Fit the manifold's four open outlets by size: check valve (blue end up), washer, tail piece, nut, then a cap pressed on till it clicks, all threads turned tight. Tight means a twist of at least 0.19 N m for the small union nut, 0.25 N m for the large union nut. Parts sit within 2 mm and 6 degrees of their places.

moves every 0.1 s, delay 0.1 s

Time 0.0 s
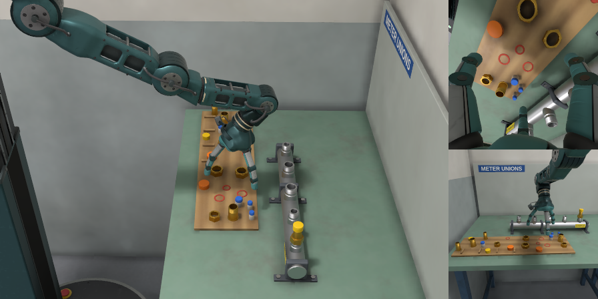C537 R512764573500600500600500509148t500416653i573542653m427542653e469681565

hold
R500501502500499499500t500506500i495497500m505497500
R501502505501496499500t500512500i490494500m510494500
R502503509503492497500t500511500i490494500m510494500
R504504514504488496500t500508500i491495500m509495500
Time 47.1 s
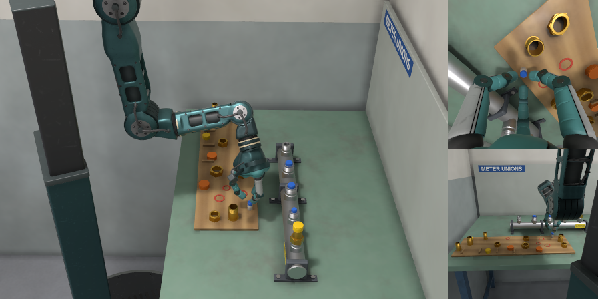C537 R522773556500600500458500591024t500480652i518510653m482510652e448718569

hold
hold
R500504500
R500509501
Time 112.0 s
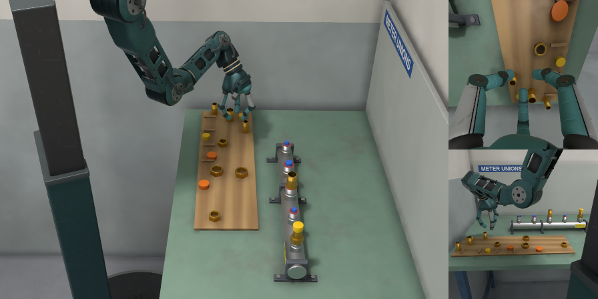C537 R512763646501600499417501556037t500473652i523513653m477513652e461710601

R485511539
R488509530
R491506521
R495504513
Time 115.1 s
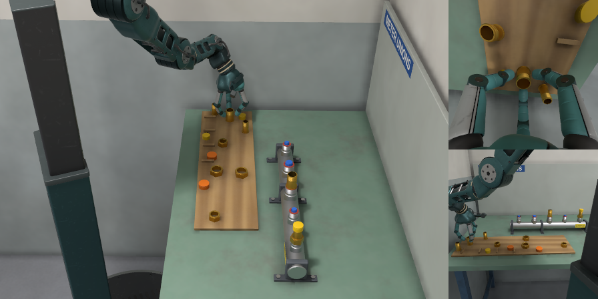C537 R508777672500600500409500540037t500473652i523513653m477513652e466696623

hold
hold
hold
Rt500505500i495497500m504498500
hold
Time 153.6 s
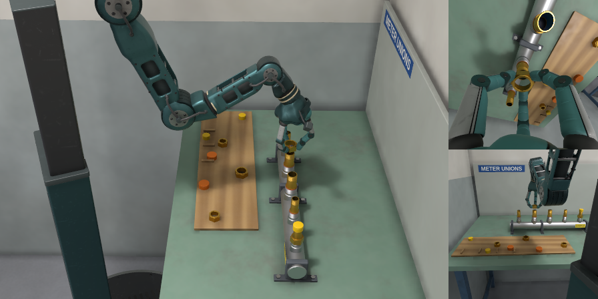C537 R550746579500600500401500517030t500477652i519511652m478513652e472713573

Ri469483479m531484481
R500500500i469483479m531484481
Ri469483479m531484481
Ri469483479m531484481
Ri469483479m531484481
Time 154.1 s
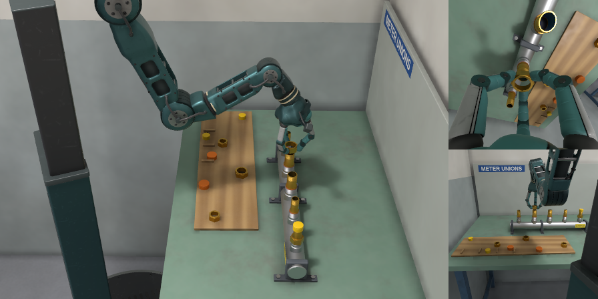C537 R550747579501600500402501517030t500477652i519511652m478513652e471713573

Ri469483479m531484481
Ri469483479m531484481
Ri469483479m531484481
Ri469483479m531484481
R500501500i469483479m531484481
R500504499i469483479m531484481
R500507499i469483479m532484481
R500510499i469483479m532484481
R500511500i469483479m532484481
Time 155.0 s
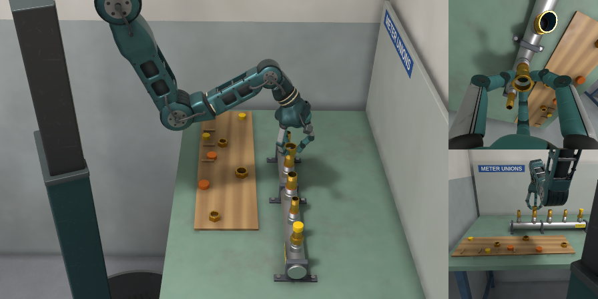C537 R550748579501600500402501517030t500477652i519511652m478513652e471713573

R500510500i469483479m532484481
R500508500i469483479m532484481
R500506500i469483479m532484481
R500504500i469483479m532484481
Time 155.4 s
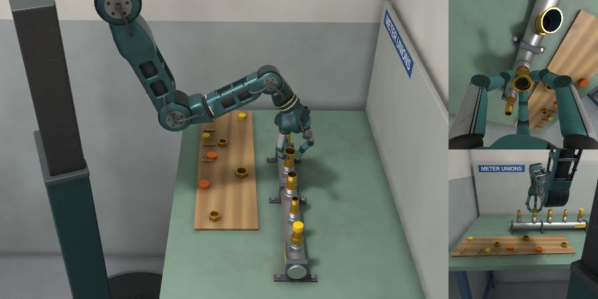C537 R550753579500600500402500517030t500477652i519511652m478513652e470714573

Ri469483479m532484481
Ri469483479m532484481
Ri469483479m532484481
Ri469483479m532484481
Ri469483479m532484481
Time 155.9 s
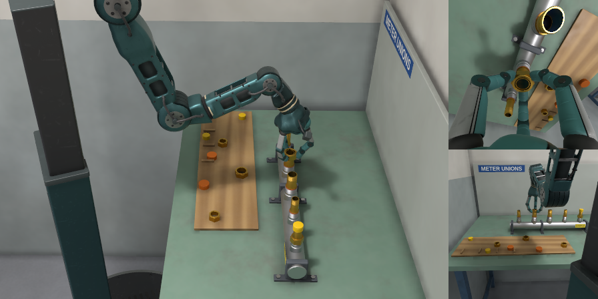C537 R550753579501600500402501517030t500477652i519511652m478513652e470714573

R500500500i469483479m532484481
R500498500i469483479m532485481
R500497500i469483479m532485481
R500496501i469483479m532485481
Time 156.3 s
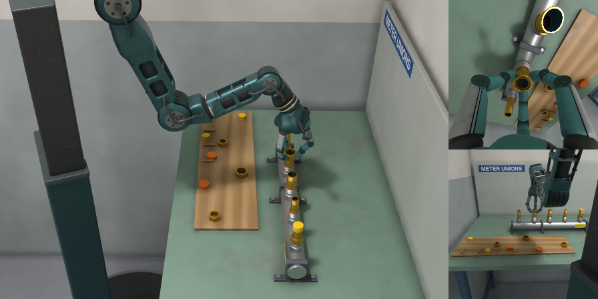C537 R550753579501600500402500517030t500477652i519511652m478513652e470714573

R500498501i469483479m532485481
R500500500i469484479m532485481
R500503500i469484479m532485481
R500504500i468484479m532485481
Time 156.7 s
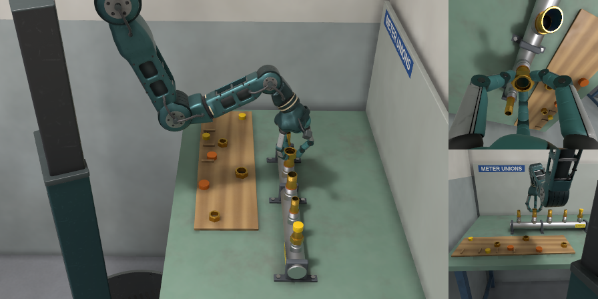C537 R550752579501600500402501517030t500477652i519511652m478513652e470714573

R500503500i468484479m532485481
R500502500i468484479m532485481
Ri468484479m532485481
Ri468484479m532485481
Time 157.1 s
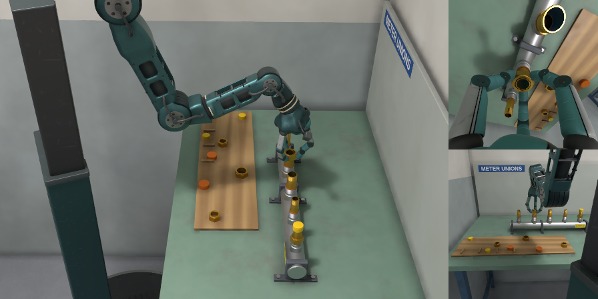C537 R550754579501600500401501517030t500477652i519511652m478513652e470714573

Ri468484479m532485481
Ri468484479m532485481
R500501500i468484479m532485481
R500505500i468484479m532485481
R499509500i468484479m532485481
R499511500i468484479m532485481
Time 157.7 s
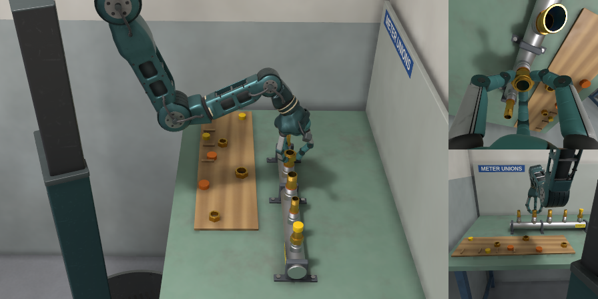C537 R550755579500600500401500517030t500477652i519511652m478513652e469714573

R500511500i468484479m532485481
R500510500i468484479m532485481
R500509500i468484479m532485481
R500507500i468484479m532485481
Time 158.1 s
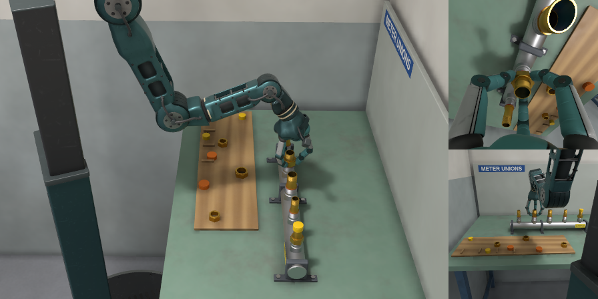C537 R550759579500600500402500517030t500477652i519511652m478513652e468714573

R500505500i468484479m532485481
Ri468484479m532485481
Ri468484479m532485481
Ri468484479m532485481
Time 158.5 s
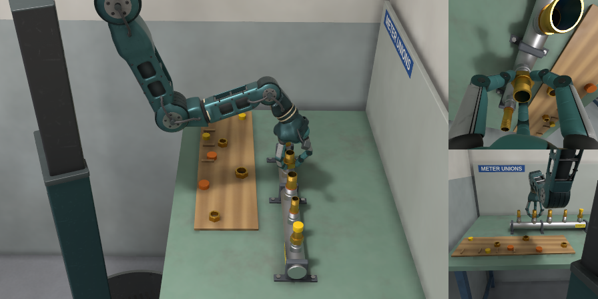C537 R550761579501600500402501517030t500477652i519511652m478513652e468714573

Ri468484479m532485481
R500501499500499501500t500523489i471486482m530487483
R501501501500496501500t500519491i475488486m526490487
Rt500517492i478490488m523492489
R500501502500513500500t500515494i480491490m520493491
R500501502500532500500t500513494i482492491m519494492
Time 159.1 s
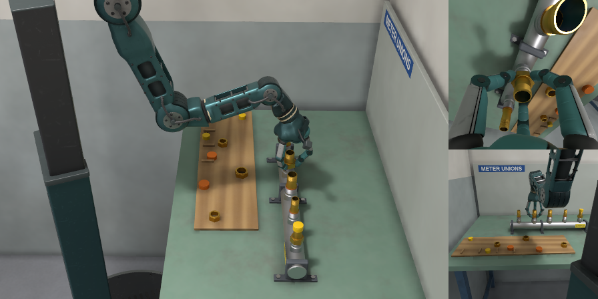C537 R550761579500600500401500514031t500476652i519511652m478513652e468714573

R501501502500542500500t500512495i483493492m518495493
R501501501500545500500i484493493m517495494
R501501501500545500500t500511496i484493493m516496494
R501501501500542500500t500508497i488495495m512497496
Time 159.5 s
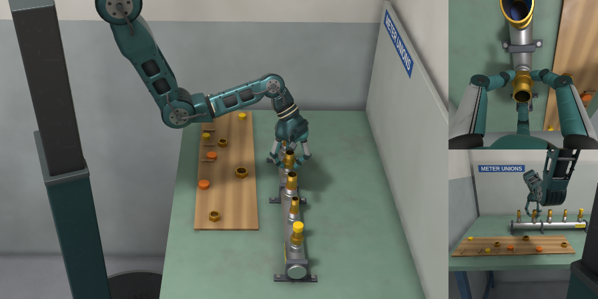C537 R550761579500600500421500561031t500476652i519511652m478513652e472713576

R502501501500526500500t500503499i496498499m504499499
R502501501500508500500t500499500i501500500m499500500
R502501501500490500500t500499500
R501501501500478500500t500498500i501500500m499501500
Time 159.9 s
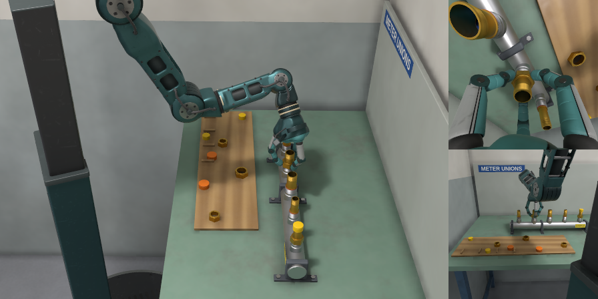C537 R550761579500600500450500586034t500475652i521512653m477513652e477710578

R500500500500466500500t500498500i501500500m498501500
R500500500500457500500t500495500i505503499m495503500
R500500499500455500500t500493500i507504499
R500500500500458499500t500500499i500500499m503498500
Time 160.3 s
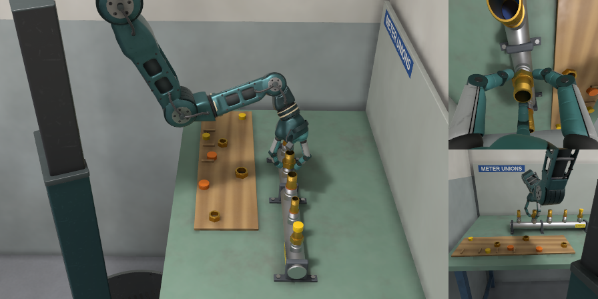C537 R550761580500600500417500556041t500471653i524514653m475515652e472713576

R500499499500469499500t500501500i501500500m504498500
R500499499500484500500t500501500m504498500
R500500500500514501500t500499500i501501500m504497500
R500501500500541501500m504497500
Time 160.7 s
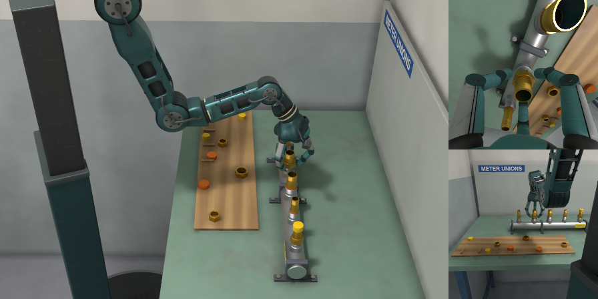C537 R550761579500600500401500515042t500469652i527515652m476514652e468714573

R500500501500556500500t500502500i498499500m502499499
R501499500499559499500t500507499i493496498m507496497
R502500499499559500500t500510497i488493496m511493494
R502500499499552500500t500507497i492495497m510494496
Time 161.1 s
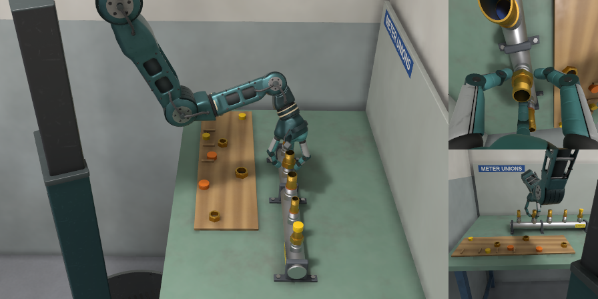C537 R550761580500600501433499574040t500470653i525514652m477513653e474712577

R501499499499518500500t500501499i499500500m503498499
R500499499500480500500t500497501i503502501m499501501
R499499499500455500500t500496501i503502501m497502501
R498500499500445500500t500495501i504502500
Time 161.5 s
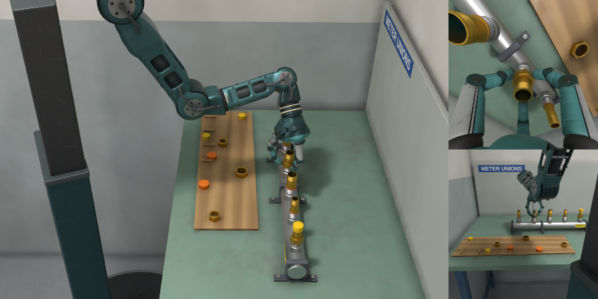C537 R551761580500600500457500590038t500472652i525514652m478513652e479709579

R499500499500442500500m496503500
R500500499500444500500t500503500i497499500m504498499
R501500500500459499500t500505500
R501500500500480499500t500505500m502499500
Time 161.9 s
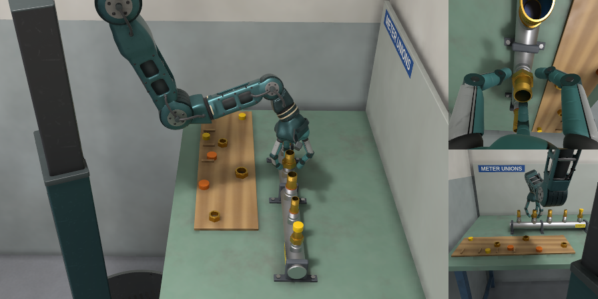C537 R550761579499600500405499533045t500468653i528516652m475514653e470714574

R500500499500512500500t500505500i496498500m499500500
R499500499500541500500t500505500i496498500
R500500500500556500500t500501500i496498500
R500501500500559500500t500504498i497498499m507496498
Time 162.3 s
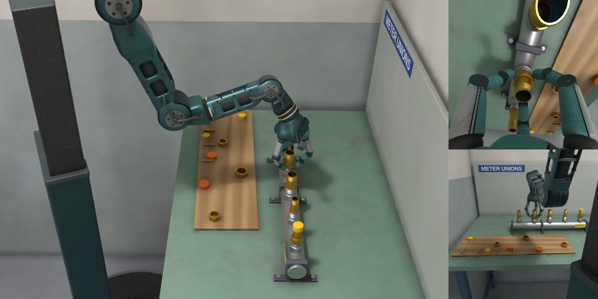C537 R550761579500600500409500541038t500473653i524514653m475514653e470714575

R500501501500559500500t500508496i492496496m511493495
R500500501500552500500t500507497m510494496
R501499500499518500500t500502500i498499500m502499500
R500499500500480500500t500499501i501501501m498501501
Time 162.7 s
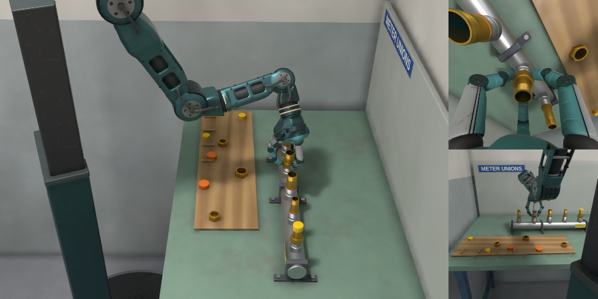C537 R550761579500600500466500594035t500474652i522513652m477513652e480709579

R500499500500454500500t500497501i501501501m497502501
R499500500500445500500t500496500i502501500m496502500
R500500500500442500500t500495500i504502500m495503500
R500500499500445500500t500505499i496498499m504497499
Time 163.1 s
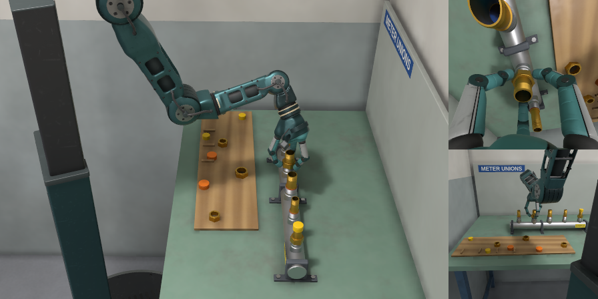C537 R550761580500600500426500567040t500471653i524514653m475515653e474712577

R501500499500459499500
R501500499500479499500i495497500
R499500500500512500500t500501499i499499499m502499499
R499500500500541500500t500504498i494496497m506496497
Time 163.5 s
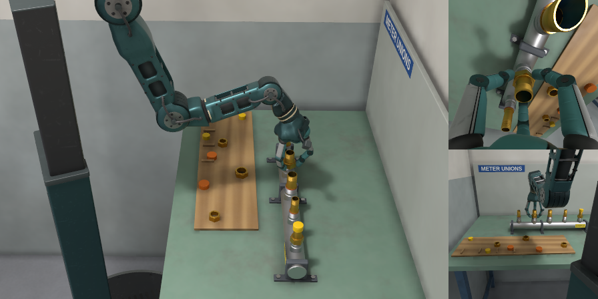C537 R550761579500600500401500517036t500474653i523513653m476514653e468714573

R499501501500556500500t500508497i490494495m511494495
R500500500500559500500i491495496m509495496
R501500500500559500500t500509497i490495496m509495496
R501499500500552500500t500507498i492496497m508496497
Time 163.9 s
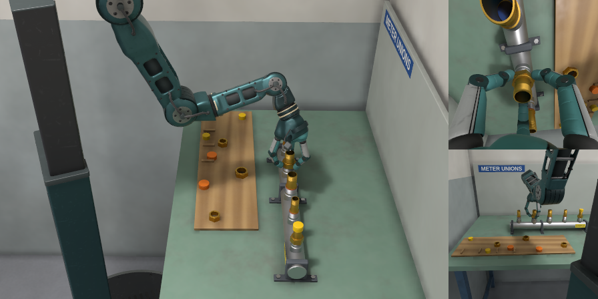C537 R550761579500600500433500574034t500474652i522512652m478513652e474712577

R500499500499518500500t500502499i497498499m503498499
R501499500500480500500t500499500i501500500m499500500
R500499500500455500500t500498500i501501500m499501500
R499500500500445500500t500497500i501501500m498501500
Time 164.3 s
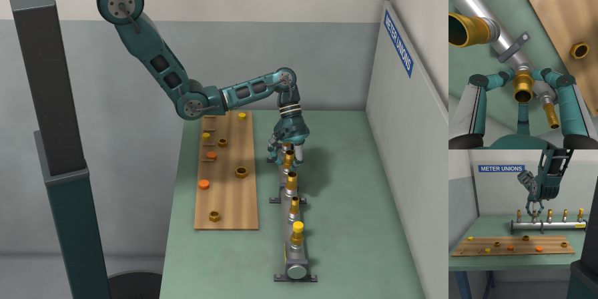C537 R550761580500600500457500590035t500474652i523513652m478513652e479710579

R499500500500442500500t500497500i502501500m497502500
R500500499500444500500t500499500i498499500m499501500
R501500499500459499500t500503499i497498499m503498499
R501500500500476499500t500507498i492495497m508495498
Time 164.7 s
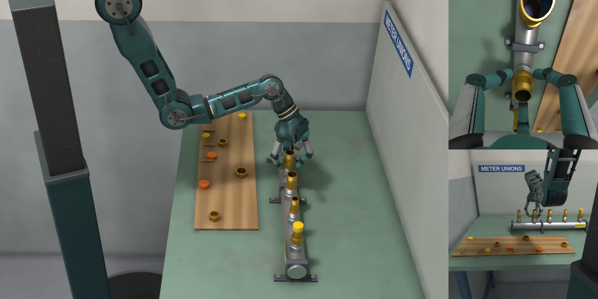C537 R550761580499600500405499532041t500470652i524514652m475515652e470714574

R500500500500489500500t500510497i489493495m512493496
hold
Rt500504499i493496497m506497498
hold
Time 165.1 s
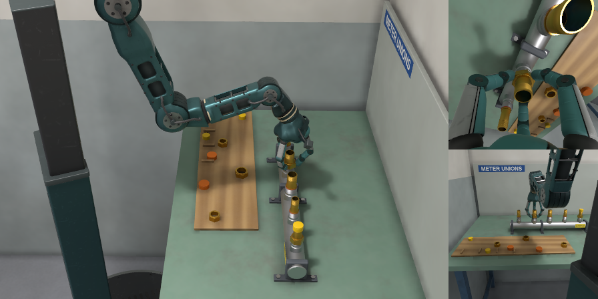C537 R550761580500600500401500510033t500475651i522512651m478512651e468714573

R500500500500504500500
R500500500500524500500i492496497m507496497
R500500500500545500500
R500500500500556500500t500505498
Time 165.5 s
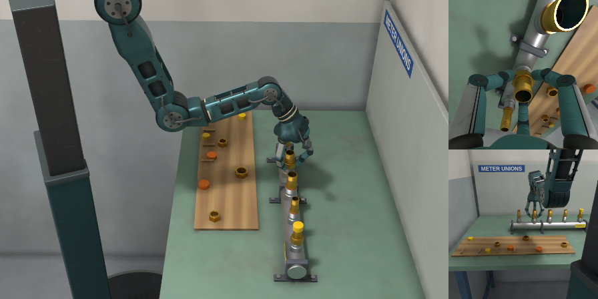C537 R550761579500600500403500523033t500475652i522513651m478513652e469714574

R500500500500558500500t500506497i491495496m509495496
R500500500500559500500t500507498i490494496m510495496
R500500500500552500500t500505498i492495497m507496497
R500500500499518500500t500502500i497499499m502499499
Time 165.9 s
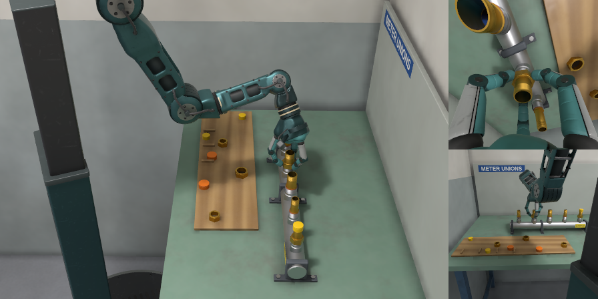C537 R550761579500600500450500587033t500475651i521512651m478512651e477710578

R500500500500480500500t500499500i501500500m499500500
R500500500500454500500t500498500i501501500m499501500
R500500500500445500500t500498500i502501500m498501500
R500499500500442500500t500497500i502501500m498501500
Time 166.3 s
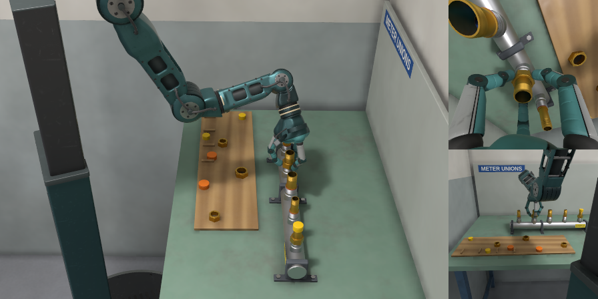C537 R550762580500600500441500581036t500473652i523513652m477513651e476711578

R500499499500444500500t500500501i499499500m501500500
R501500499500459499500t500505499i494496498m506496498
R501500500500480499500t500509497i488493496m511494496
R500500500500512500500t500509497i488493496m512493496
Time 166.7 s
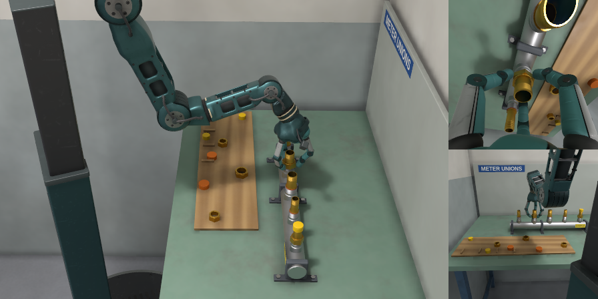C537 R550761579500600500402500520037t500473652i523513652m476514652e469714573

R500500500500541500500i489494496
R500500500500556500500t500505498i492495496m508495497
R500500500500559500500t500506498i491495496m509495496
R500500500500559500500i490494496m510494496
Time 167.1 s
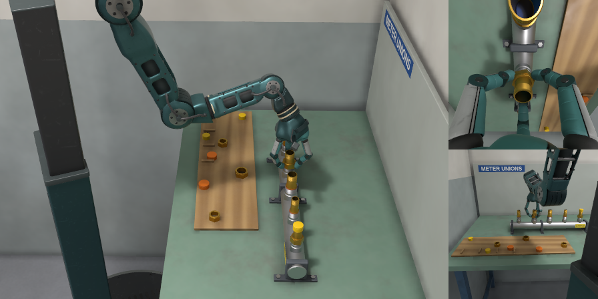C537 R550761579500600500419500559034t500475651i522513652m478513652e472713576

R500500500500552500500t500505498i492495497m508496497
R500500500499518500500t500502499i497498499m503499499
R500500500500480500500t500499500i501500500m499500500
R500500500500454500500t500498500i501501500m499501500
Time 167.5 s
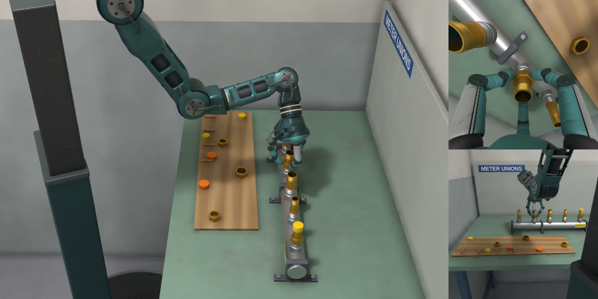C537 R550762579500600500469500595034t500475651i522513652m478513652e481709579

R500499500500445500500t500498500i502501500m498501500
R500499500500442500500t500497500i502501500m497501500
R500500499500444499500t500498501i499499501m501499501
R500500499500459499500t500502500i497498499m503498499
